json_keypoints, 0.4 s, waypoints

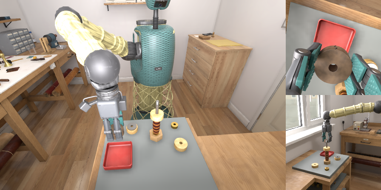R 860 -307 185, 1 1 -100, -100 7 -1, 51. Camera 1195 -246 549, -82 10 -56, 13 99 -2
{"arm": {"points": [859.1, -308.0, 304.9, 895.7, -309.8, 185.3, 825.2, -304.7, 184.5]}}

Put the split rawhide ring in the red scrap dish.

{"arm": {"points": [864.5, -320.1, 226.1, 896.9, -322.0, 106.5, 835.9, -316.7, 105.6]}}
